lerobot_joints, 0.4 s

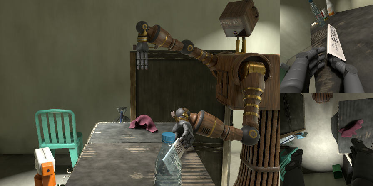R joints 109 -23 8 8 -115 -64, 665 40 1307, 0 0 -100, 0 100 0, 126, tips 0 -75 145, 23 74 147, 0 74 147, -23 74 147. L joints 8 29 106 -41 -94 126, 510 599 1011, 18 94 -30, 80 -32 -51, 5, tips 0 12 145, 23 -11 147, 0 -11 147, -23 -10 146. Torso joints 775. Camera 697 1698 1413, -1 -99 -16, -100 1 -1
{"right_j1.pos": 108.6, "right_j2.pos": -23.2, "right_j3.pos": 8.4, "right_j4.pos": 8.0, "right_j5.pos": -115.4, "right_j6.pos": -64.4, "right_grip.pos": 100, "right_thumb_x.pos": 0.0, "right_thumb_y.pos": -75.3, "right_thumb_z.pos": 145.1, "right_index_x.pos": 23.0, "right_index_y.pos": 73.6, "right_index_z.pos": 146.7, "right_middle_x.pos": 0.0, "right_middle_y.pos": 73.6, "right_middle_z.pos": 146.7, "right_ring_x.pos": -23.0, "right_ring_y.pos": 73.6, "right_ring_z.pos": 146.7, "left_j1.pos": 7.6, "left_j2.pos": 29.3, "left_j3.pos": 106.1, "left_j4.pos": -41.3, "left_j5.pos": -94.4, "left_j6.pos": 126.4, "left_grip.pos": 4, "left_thumb_x.pos": 0.0, "left_thumb_y.pos": 12.5, "left_thumb_z.pos": 144.5, "left_index_x.pos": 23.0, "left_index_y.pos": -11.4, "left_index_z.pos": 146.7, "left_middle_x.pos": 0.0, "left_middle_y.pos": -10.7, "left_middle_z.pos": 146.8, "left_ring_x.pos": -23.0, "left_ring_y.pos": -10.0, "left_ring_z.pos": 145.8, "t1.pos": 774.9}

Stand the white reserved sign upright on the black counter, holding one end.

{"right_j1.pos": 108.8, "right_j2.pos": -23.2, "right_j3.pos": 7.9, "right_j4.pos": 8.1, "right_j5.pos": -115.1, "right_j6.pos": -64.5, "right_grip.pos": 100, "right_thumb_x.pos": 0.0, "right_thumb_y.pos": -75.3, "right_thumb_z.pos": 145.1, "right_index_x.pos": 23.0, "right_index_y.pos": 73.6, "right_index_z.pos": 146.8, "right_middle_x.pos": 0.0, "right_middle_y.pos": 73.6, "right_middle_z.pos": 146.8, "right_ring_x.pos": -23.0, "right_ring_y.pos": 73.6, "right_ring_z.pos": 146.8, "left_j1.pos": 5.5, "left_j2.pos": 24.5, "left_j3.pos": 113.5, "left_j4.pos": -50.1, "left_j5.pos": -96.0, "left_j6.pos": 122.0, "left_grip.pos": 47, "left_thumb_x.pos": 0.0, "left_thumb_y.pos": 40.3, "left_thumb_z.pos": 144.9, "left_index_x.pos": 23.0, "left_index_y.pos": -37.7, "left_index_z.pos": 146.8, "left_middle_x.pos": 0.0, "left_middle_y.pos": -37.6, "left_middle_z.pos": 146.9, "left_ring_x.pos": -23.0, "left_ring_y.pos": -38.0, "left_ring_z.pos": 146.7, "t1.pos": 774.9}
